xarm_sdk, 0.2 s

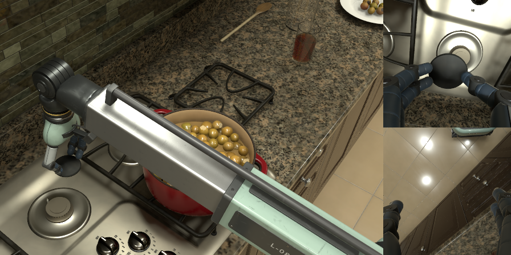R 573 -303 225, 0 0 -100, 0 100 0, 126, tips 0 -75 146, 12 74 147, -12 74 147. L 480 704 164, 4 4 -100, -82 57 -1, 41, tips 0 29 145, 12 -29 147, -12 -29 147. Camera -240 567 981, 69 -14 -71, -14 -99 5
right.set_servo_cartesian([572.8, -303.1, 225.3, -180.0, 0.0, -180.0])
right.set_gripper_position(850)
right.move_thumb(0.0, -74.9, 145.6)
right.move_index(11.5, 73.6, 146.7)
right.move_middle(-11.5, 73.6, 146.7)
left.set_servo_cartesian([480.0, 703.9, 164.4, -179.5, 2.8, -125.0])
left.set_gripper_position(274)
left.move_thumb(0.0, 28.8, 145.0)
left.move_index(11.5, -29.1, 146.5)
left.move_middle(-11.5, -28.7, 146.6)

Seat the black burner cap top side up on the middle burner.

right.set_servo_cartesian([572.9, -303.2, 225.1, -180.0, 0.0, -180.0])
left.set_servo_cartesian([456.0, 727.1, 120.3, -180.1, 0.5, -125.8])
left.set_gripper_position(174)
left.move_thumb(0.0, 8.2, 138.5)
left.move_index(11.5, -13.0, 142.4)
left.move_middle(-11.5, -12.3, 142.2)
